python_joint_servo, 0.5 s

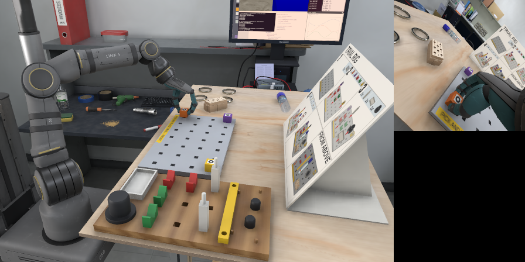R joints 37 -24 82 92 -3 64 50, 316 334 40, 1 1 -100, 100 2 1, 21, tips 13 22 104, 17 56 105, 3 56 105. Torso joints 509. Base. Camera 576 -590 438, -21 87 -44, 97 23 -1
arm.servo_j([0.651, -0.424, 1.433, 1.613, -0.054, 1.124, 0.870])
arm.gripper.move(0.021)
arm.move_thumb(0.013, 0.022, 0.104)
arm.move_index(0.017, 0.056, 0.105)
arm.move_middle(0.003, 0.056, 0.105)
torso.move(0.509)
base.move(0.000, 0.000, 0.000)

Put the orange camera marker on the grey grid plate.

arm.servo_j([0.644, -0.429, 1.432, 1.637, -0.052, 1.105, 0.875])
arm.gripper.move(0.025)
arm.move_thumb(0.013, 0.019, 0.104)
arm.move_index(0.017, 0.058, 0.105)
arm.move_middle(0.003, 0.058, 0.105)
